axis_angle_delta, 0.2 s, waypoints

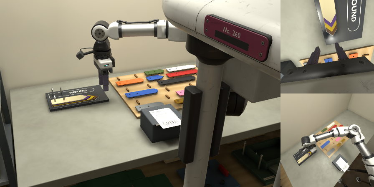R 758 177 78, 0 0 -100, 100 -3 0, 50. Base. Camera -343 493 620, 82 -35 -45, -39 -92 1

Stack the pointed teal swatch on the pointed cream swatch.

position: -1.1 -5.6 0.0; rotation: -0.39 0.92 -0.08 0.4
base: 0.0 0.0 0.0
